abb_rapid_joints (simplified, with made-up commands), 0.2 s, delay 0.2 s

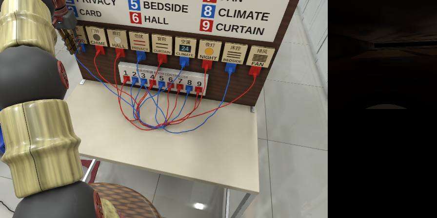R joints -28 54 14 43 -4 64 33, 779 376 229, 10 -1 -99, -6 -100 0, 23. Torso joints 313. Camera -42 -175 820, 66 12 -74, 17 -99 -1
MoveAbsJ [-27.7,53.7,14.5,42.8,-3.7,63.6,32.8], v10, fine, tool0;
g_MoveTo 23.2;
Set_torso [313.0];

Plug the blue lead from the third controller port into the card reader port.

MoveAbsJ [-27.6,52.9,14.6,43.3,-3.5,63.7,32.7], v40, fine, tool0;
